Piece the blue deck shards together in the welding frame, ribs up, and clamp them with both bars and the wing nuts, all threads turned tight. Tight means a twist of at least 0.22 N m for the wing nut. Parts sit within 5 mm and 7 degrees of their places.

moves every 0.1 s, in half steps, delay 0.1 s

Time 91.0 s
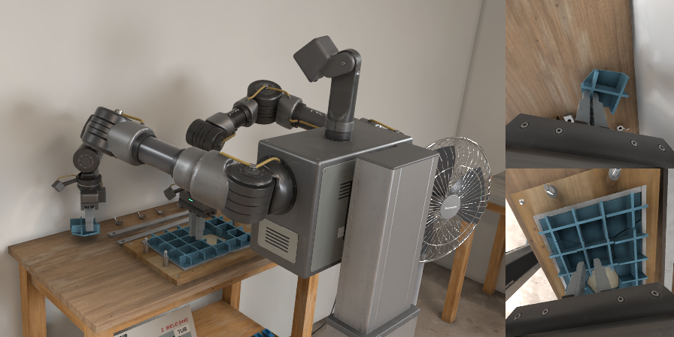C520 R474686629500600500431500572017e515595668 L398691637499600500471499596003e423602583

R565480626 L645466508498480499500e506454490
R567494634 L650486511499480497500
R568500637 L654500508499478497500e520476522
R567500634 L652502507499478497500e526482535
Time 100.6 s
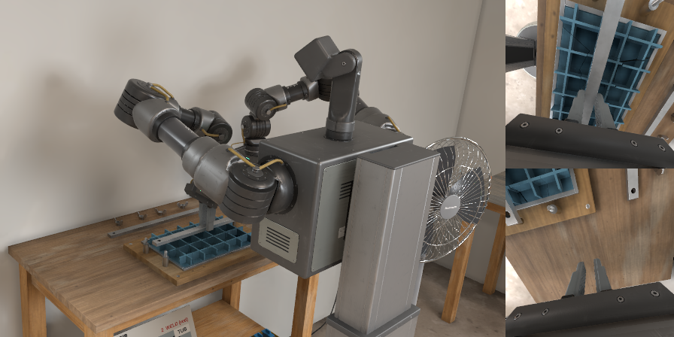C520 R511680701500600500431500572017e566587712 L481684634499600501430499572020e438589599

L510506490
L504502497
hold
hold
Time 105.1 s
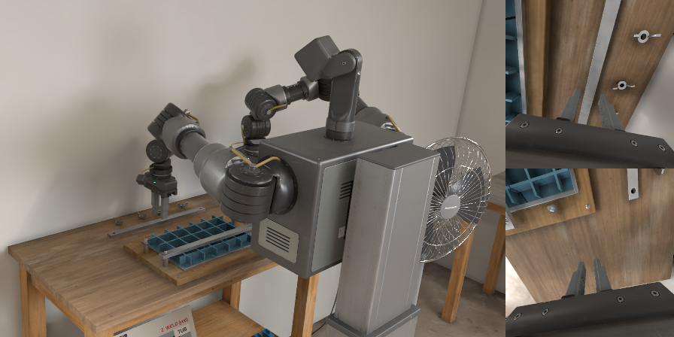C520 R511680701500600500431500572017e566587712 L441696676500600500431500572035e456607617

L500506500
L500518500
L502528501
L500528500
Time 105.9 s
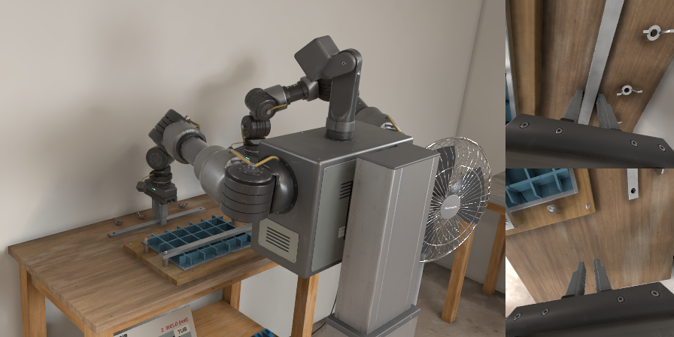C520 R511680701500600500431500572017e566587712 L441702676500600500431500572021e456611618

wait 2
L500498500
L500488500
L500474500
L501442498
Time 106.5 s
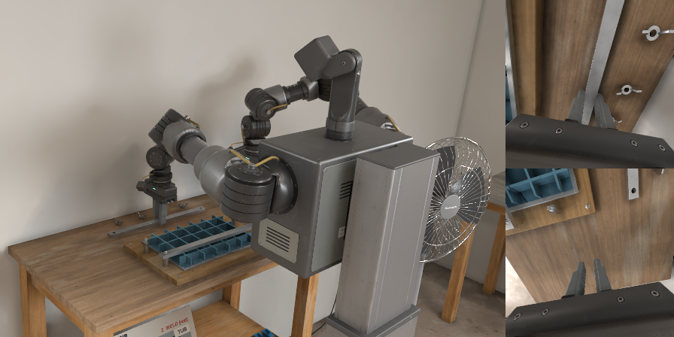C520 R511680701500600500431500572017e566587712 L441701676500600500431500572020e456611618

L507420492
L523416476
L543436456
L563462432
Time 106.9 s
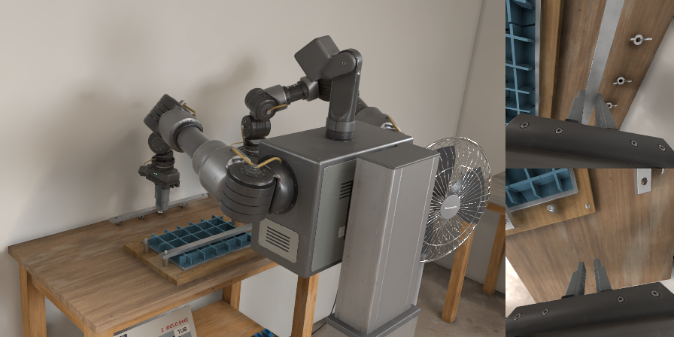C520 R511680701500600500431500572017e566587712 L444687674499600500431500572020e454601615

L578484415
L587496407
L589498408e458486456
L581500417e475478467
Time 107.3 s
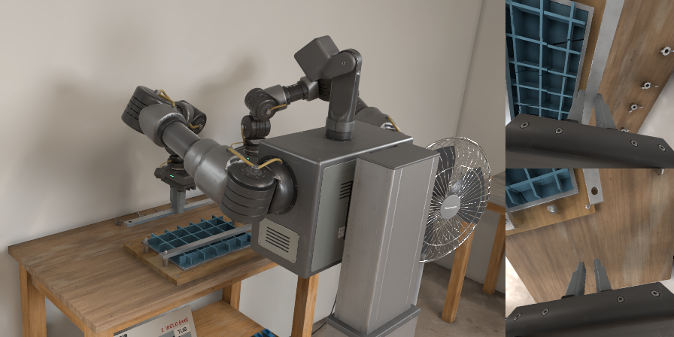C520 R510680701500600500431500572017e566587712 L456684660499600500431499572020e442594604

L566502432e487482481
L541504456e495492493
L521508480
hold
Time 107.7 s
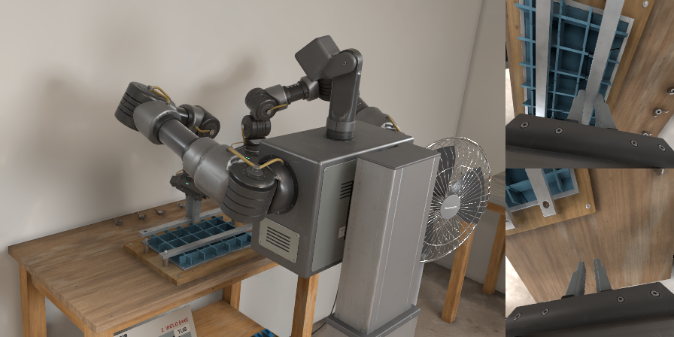C520 R511680701500600500431500572017e566587712 L469684647499600500431499572020e438591600

hold
hold
L501498498
hold
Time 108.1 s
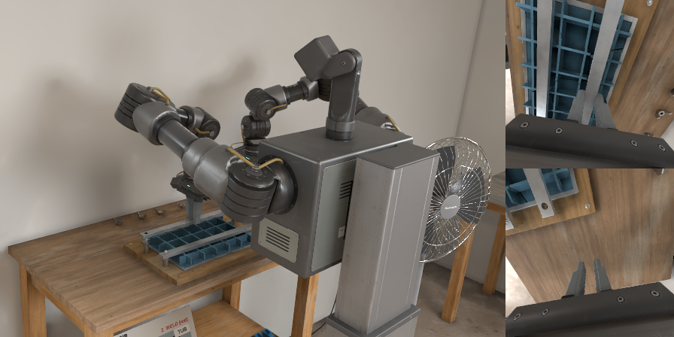C520 R511680701500600500431500572017e566587712 L469685647500600500431500572020e438592600

L501500498
L503502499
L503504499
L502506501
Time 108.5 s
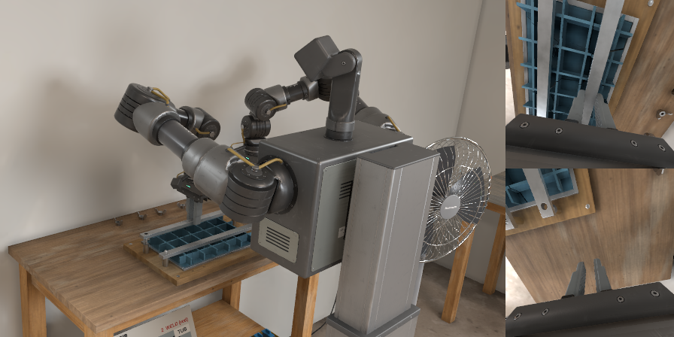C520 R511680701500600500431500572017e566587712 L470686646500600500431500572020e438592600

L500508500
L500508500
L501508498
L501510498
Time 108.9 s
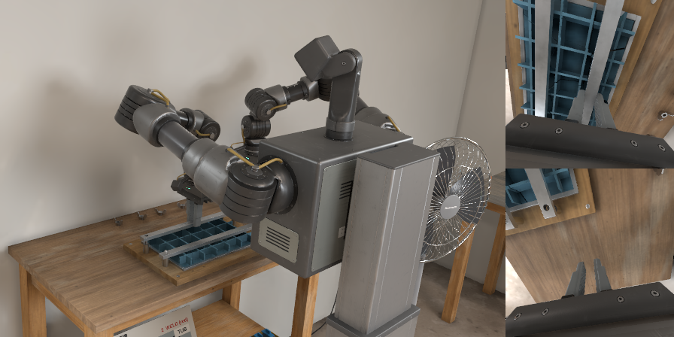C520 R511680701500600500431500572017e566587712 L470687647500600500431500572020e438593600

L501510498
L500510500
L500508500
L500508500
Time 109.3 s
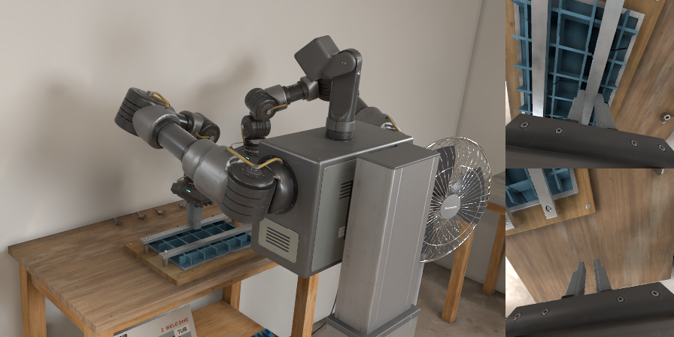C520 R511680701500600500431500572017e566587712 L470689647500600500431500572020e438595601

L500506500
hold
hold
hold
R490500497501504503517 L501500498500500500515
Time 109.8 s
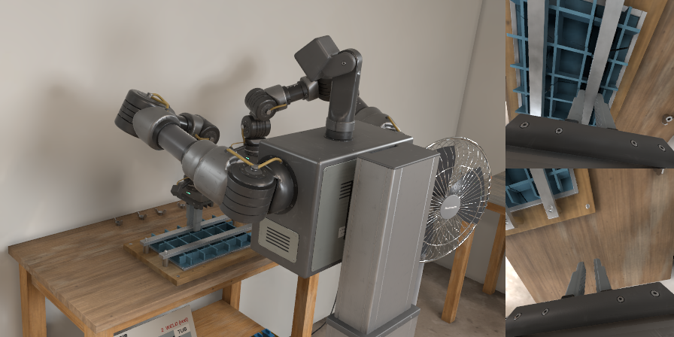C520 R511680701500600500431500572017e566587712 L470691647500600500431500572020e438596601

R472500496500510504500 L499498497
R436500492501524507500 L498488499
R399500487500536512500 L495476502502494501500
R367500480500546516500 L475474509502478501500
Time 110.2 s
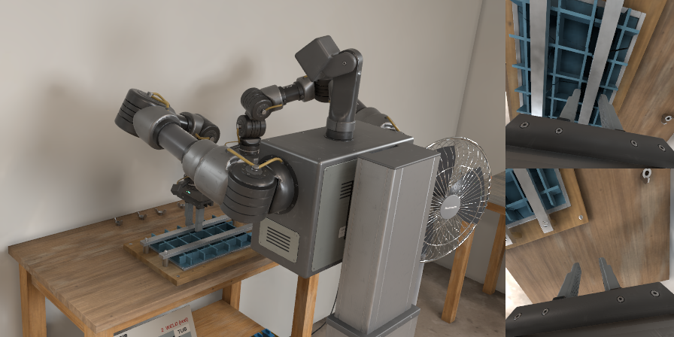C520 R505680701498600500436498577034e563588711 L470690646500600500431500572035e438595601

R353500479499548518500e408522455 L449482517503456502500
R347500478496550519500e404524446 L412490531505430503500
R344502479495550520500e402528438 L382496542507410504500
R344518479494550519500 L362500549510398503500
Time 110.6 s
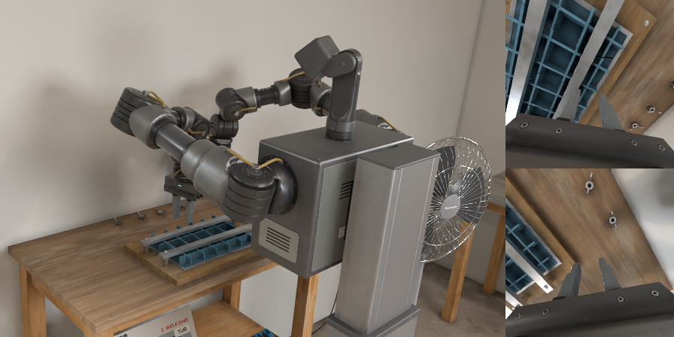C520 R479680697487599501463494593034e546592703 L461686650498600502415498552035e436594598

R348534481494548519500 L359500551512396502500
R361558482492546518500 L356502552514396503500e496526503
R383566484492542518500 L357506550513398501500e507530516
R423556491495530513500 L370524548513404501500
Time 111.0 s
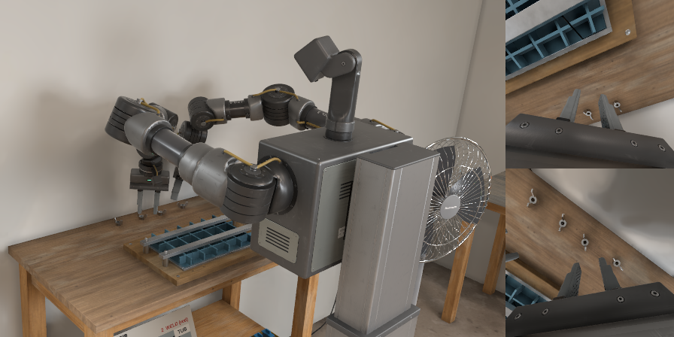C520 R450686693477597502496497600034e526604688 L434686659494600506401495486035e433599597

R458532497498516508500 L387540542514410499500
R484512500500506504500 L424542529511436501500
L459530516508462502500
R500500500 L486514508
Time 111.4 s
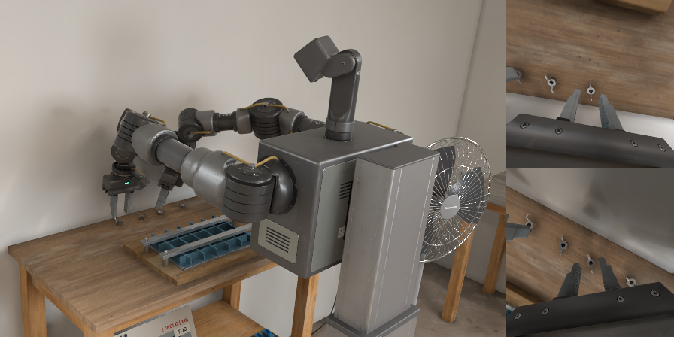C520 R439694692471596503509500600034e519613679 L412692666491599510425500434035e437609603

hold
hold
L500500500500500500500
hold
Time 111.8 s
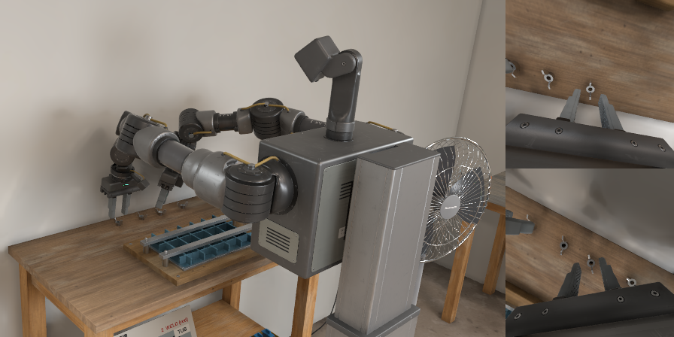C520 R439694691471596503510500600034e519613679 L410694667489599511429500429035e438611604

hold
R500502500
R500504500 L500504500
R500514500500498500500 L500514500
R500522500 L500524500
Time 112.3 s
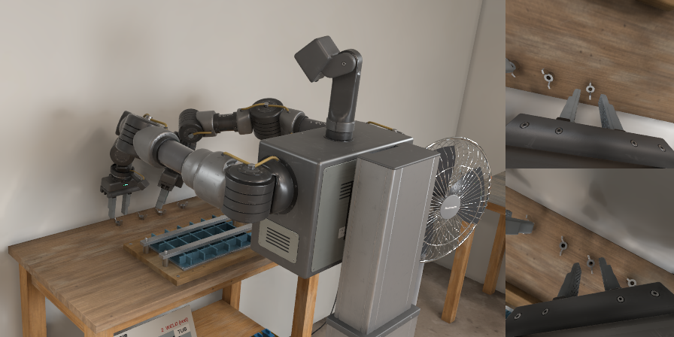C520 R439694692471596503510500600034e519613679 L410694667489599511429500429035e438611604

R500530500 L500530500
R500530500 L500532500
R500524500 L500524500
R500514500500500500466 L500514500500500500466
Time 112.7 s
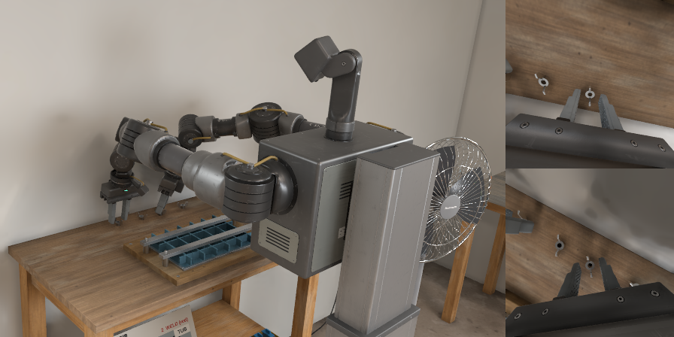C520 R439698692471596503509500600034e518617678 L410699667489599511429500429035e439615605

hold
hold
hold
hold
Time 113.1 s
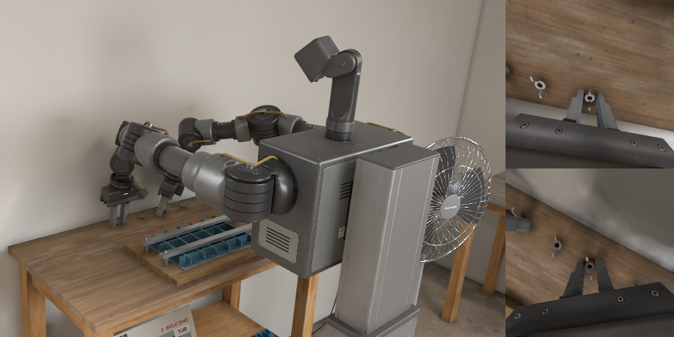C520 R439701692471596502509500600021e518618678 L410701667490599511429500429023e439616605

hold
R500498500 L501498498
R505488498501494498500 L503488495500504500500
R516474493502486497500 L510474487500510500500
R544446479504462493500 L527446460498528499500
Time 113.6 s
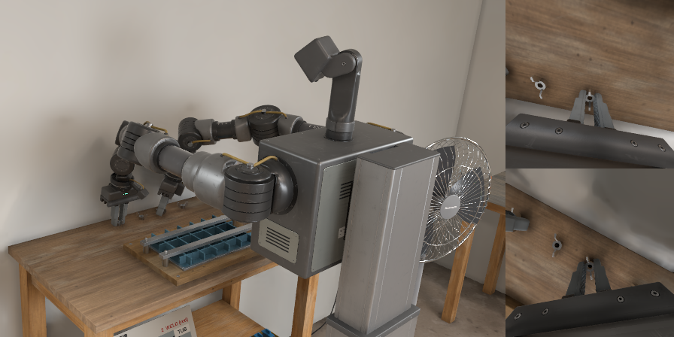C520 R439701692471596502509500600016e518618678 L410701667489599511429500429016e438616604

R575422464506440490500 L547424432497546498500
R607420452508418486500e568398570 L565418406497562498500e430422396
R629434442504406484500e571402561 L579432388495572497500e438428390
R643460438503400483500 L586460376495576497500e448446393
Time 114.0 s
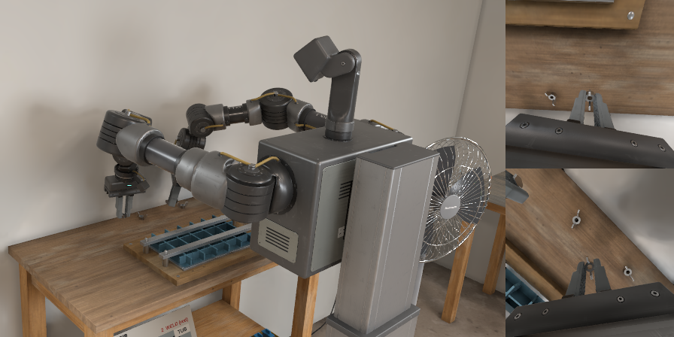C520 R448690687475597499481497598016e527604689 L416691659492599512416499446016e427604590

R644482436499398486500 L587484374496578495500
R644498436495396488500 L588500375496578495500
R645502434491396491500 L589502374497580496500
R647500434487394495500e561472534 L590500372500580496500e475492415
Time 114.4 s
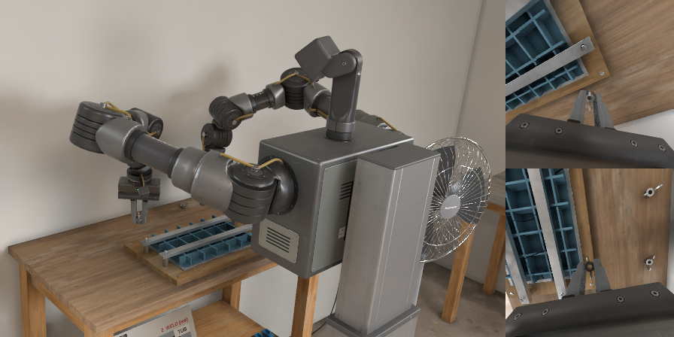C520 R478683674490599488419499559016e541591699 L434684633499599512400499499016e418597570

R646498435485396498500e557474530 L589500374502578497500e480494418
R634498442482402499500e550482526 L578502386502572497500e484498431
R610500452481414501500e538492519 L564502410504564497500e488504447
R570504468486440501500 L540506445502544497500
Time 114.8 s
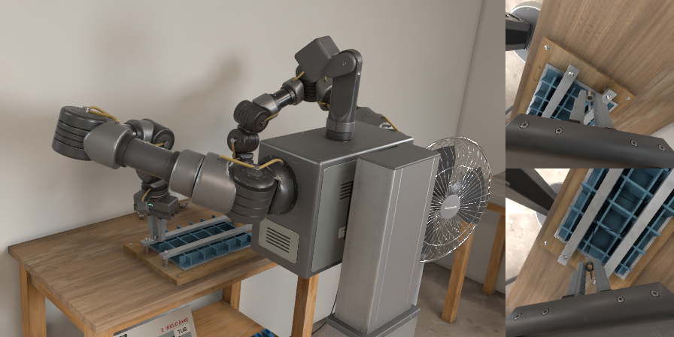C520 R505683662503597477400502495016e552587705 L451684610506599512412499548016e413596554

R537510484491468500500 L520510472501524498500
R513508493496488500500
hold
hold
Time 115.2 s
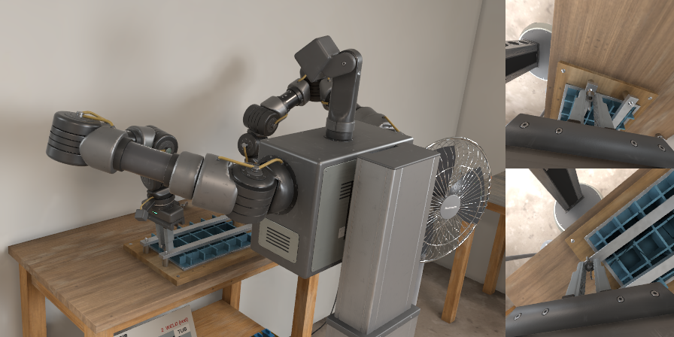C520 R515684658510596472406500467016e554587706 L456685602510599512424499565016e412597550

hold
L501500498
R500502500 L501502498
R500506500 L500506500
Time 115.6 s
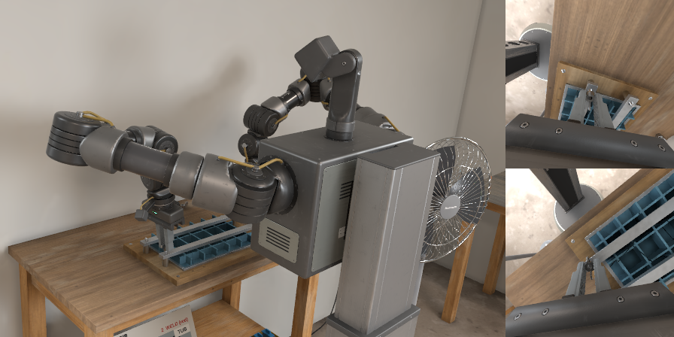C520 R515684658510596472406500467016e555587707 L456685602510599512424500565016e412597550

R500510500 L502510501
R500510500 L502510501
R500508500500504500500 L500508500500504500500
R500504500500522500500 L501504498498522499500
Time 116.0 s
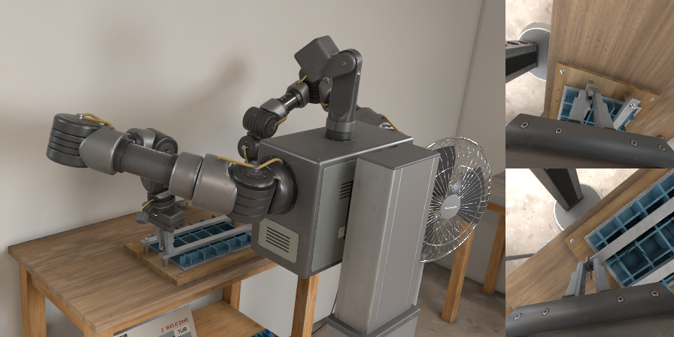C520 R515686658510595472406500467016e554588707 L456687602509599512424499565016e412599550

R500502500502546501500 L501502498500546500500
R500502500500578500500 L501504498500578500500
R500502500500604500500e552518529 L503504499500604500500e504498518
R500502500500618500500 L503504499500618500500
